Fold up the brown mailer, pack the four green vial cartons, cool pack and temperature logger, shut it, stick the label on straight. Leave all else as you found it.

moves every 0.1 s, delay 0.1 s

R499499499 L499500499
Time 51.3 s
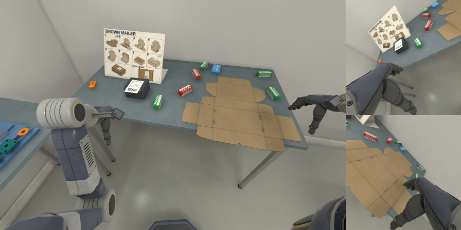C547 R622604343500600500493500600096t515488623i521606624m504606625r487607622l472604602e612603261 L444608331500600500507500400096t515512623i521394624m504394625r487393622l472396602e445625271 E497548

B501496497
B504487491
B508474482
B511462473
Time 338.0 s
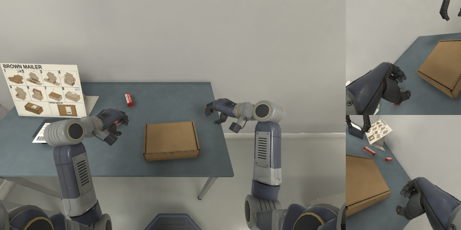C550 R543626352483597519437474573032t515523625i521570625m504570626r488571622l473573609e567627262 L448622334506598519469520407031t515476625i521430626m504430625r487429622l473428609e444631247 E500550

B464535501
B465534501
B471529500
B481519500
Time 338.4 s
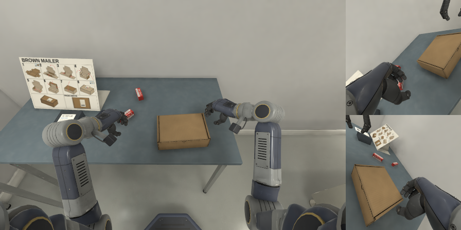C549 R544625353484597520437474573032t515523625i521570625m504570626r488571622l473573609e570628265 L448622335507598520470521407031t515476625i521430626m504430625r487429622l473428609e447632250 E500550

hold
L505500502
hold
hold
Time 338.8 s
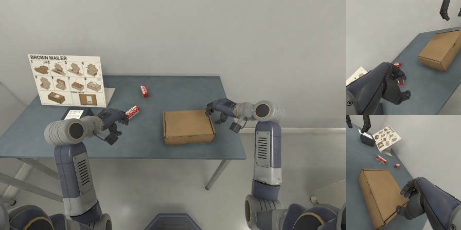C550 R544626353483597520437474573032t515523625i521570625m504570626r488571622l473573609e569628264 L449622335507598520469521407031t515476625i521430626m504430625r487429622l473428609e446631249 E500550

hold
hold
hold
hold
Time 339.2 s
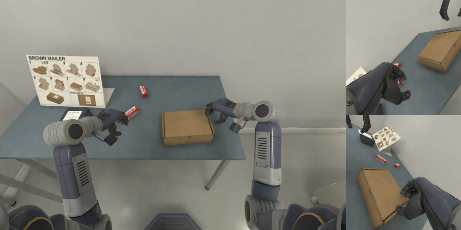C550 R544625353483597520437474573032t515523625i521570625m504570626r488571622l473573609e569628264 L448622335507598520469521407031t515476625i521430626m504430625r487429622l473428609e446631249 E500550

hold
hold
L479503499505498499500t500498500i500501500r500503500l500503500
L458507499510495498500t500493498i500503499m500502499
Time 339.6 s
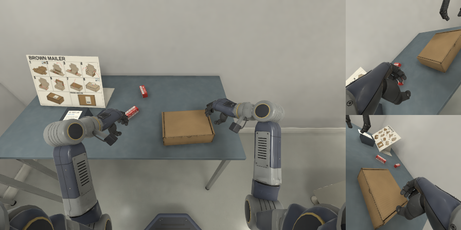C550 R544626353483597520437474573032t515523625i521570625m504570626r488571622l473573609e568628264 L448622335507598520469521407031t515476625i521430626m504430625r487429622l473428609e446631248 E500550

L451510499511494498500t500498500i500502500m500503500l500502500
L451510499511495498500t500495499i500503500m500501500
L452509500512495498500t501492498i500504499m500502499
L452509501512494499500t500502500i500501500m500501500
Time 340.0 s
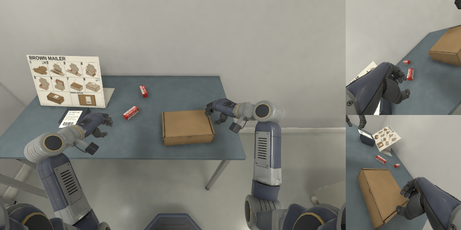C550 R544625353483597520437474573032t515523625i521570625m504570626r488571622l473573609e569628264 L429626336507593535477536410025t515472624i521433625m504432625r487432622l473430609e449632242 E500550

L452509500511494499500i500498500
L452510500511495498500
L452510500512495498500t500502501
L453509500512494498500
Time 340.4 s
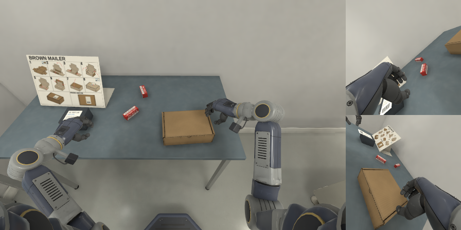C550 R544625353483597520437474573032t515523625i521570625m504570626r488571622l473573609e569628264 L408630336506586551485552416025t515473624i521433625m504433625r487432622l473430609e449632243 E500550

L453509500511494499500
L453509500511494499500
L453510500511495498500
L453510500511495498500
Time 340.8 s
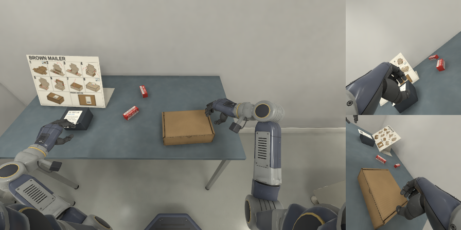C550 R544625353483597520437474573032t515523625i521570625m504570626r488571622l473573609e569628264 L387634337503575566493566425026t515474625i521432625m504433625r487432622l473430609e444631248 E500550

L453509501511494499500
L456509501511494499500
L474505500
L492501499502499500500
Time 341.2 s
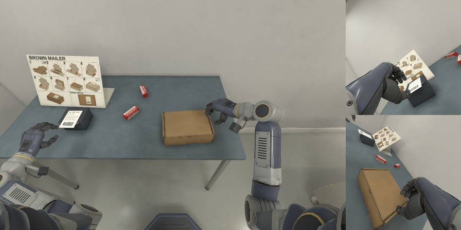C550 R544625353483597520437474573032t515523625i521570625m504570626r488571622l473573609e569628264 L365638337499562579501579438026t515474625i521432625m504433625r487432622l473430609e433628256 E500550

hold
hold
hold
hold
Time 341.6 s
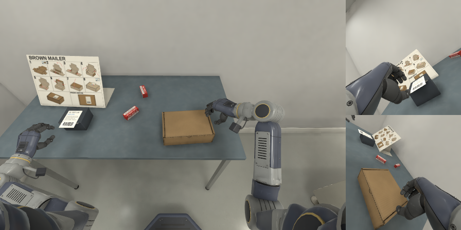C550 R544625353483597520437474573032t515523625i521570625m504570626r488571622l473573609e569628264 L364638337498561579501579439026t515474625i521432625m504433625r487432622l473430609e433628256 E500550

L501510508
L502521516
L503525519
L502523520
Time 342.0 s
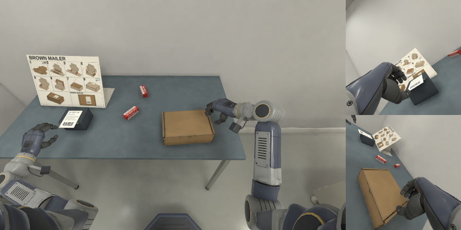C550 R544625353483597520437474573032t515523625i521570625m504570626r488571622l473573609e569628264 L364643341499561579501579439026t515474625i521432625m504433625r487432622l473430609e432628258 E500550

L501515524
L501505526
L501501521
L501499513
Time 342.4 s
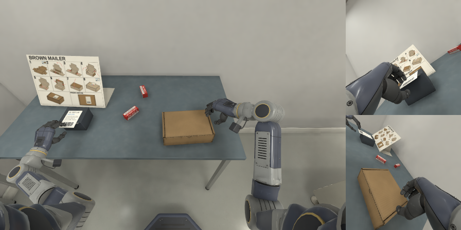C550 R544625353483597520437474573032t515523625i521570625m504570626r488571622l473573609e569628264 L364650352499561579501579439026t515474625i521432625m504433625r487432622l473430609e429625263 E500550

L500498506
hold
hold
Lt500495500i500503500m500504500r500505500l500504500
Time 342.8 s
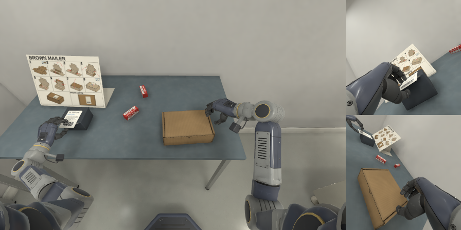C550 R544625353483597520437474573032t515523625i521570625m504570626r488571622l473573609e569628264 L364650356498561579501579439026t515474625i521432625m504433625r487432622l473430609e427624265 E500550

Lt500494500i500504500m500505500l500505500
Lt500494500i500504500m500505500r500506500l500505500
Lt500495500i500504500m500505500r500506500l500505500
L501499499t500495500i500504500m500505500r500506500l500506500
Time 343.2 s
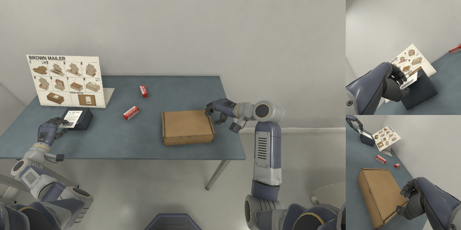C550 R544625353483597520437474573032t515523625i521570625m504570626r488571622l473573609e569628264 L364650356498561579501579439015t515468625i521436625m504438625r487438622l473435609e428624265 E500550

Lt500495500i500504500m500505500r500506500l500506500
Lt500495500i500504500m500505500r500506500l500506500
Lt500495500i500504500m500505500r500506500l500506500
Lt500495500i500504500m500505500l500505500
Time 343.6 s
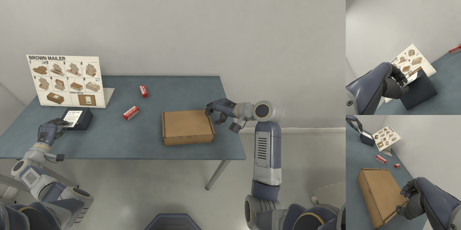C550 R544625353483597520437474573032t515523625i521570625m504570626r488571622l473573609e569628264 L364650356498561579501579439004t515462625i521442625m504444626r487447622l472444610e428624265 E500550

Lt500494499i500505500m500500499r500501499
Lt500497499i500505500
Lt500496499i500501500m500503499r500502499l500502500
Lt501490497i500503498m500506499
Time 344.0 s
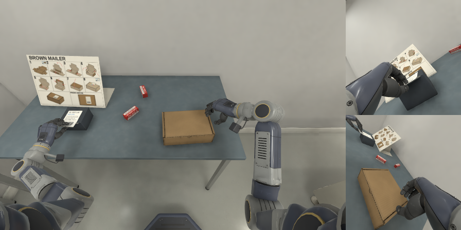C550 R544625353483597520437474573032t515523625i521570625m504570626r488571622l473573609e569628264 L364650356498561579501579439002t515462625i521445626m504444625r487447622l473447610e428624265 E500550

Lt501483494i499506497m500506498r501502499
Lt502479492i499508496m501507497r501503499
L500494500t502482493i499509497
L500487501t502484494m501508497r501504498
